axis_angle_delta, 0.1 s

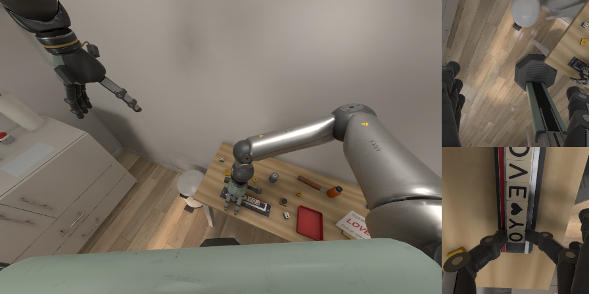R 377 -81 51, 4 2 -100, -94 33 -3, 18, tips 0 -18 145, 23 82 144, 0 17 146, -23 78 145. L 489 301 464, 0 0 -100, 0 -100 0, 126, tips 0 76 145, 23 -74 147, 0 -74 147, -23 -74 147. Base. Camera 130 -2 728, 61 -3 -79, -4 -100 0

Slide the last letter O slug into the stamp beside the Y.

right position: -0.4 -0.7 -0.1; rotation: -0.51 0.86 0.02 0.2; gripper: 0.3; thumb: 0.0 0.6 -0.2; index: 0.0 0.0 0.0; middle: 0.0 -1.0 -0.3; ring: 0.0 0.0 0.0
left position: 0.0 0.0 0.0; rotation: 0.59 -0.80 0.00 0.1
base: 0.0 0.0 0.0
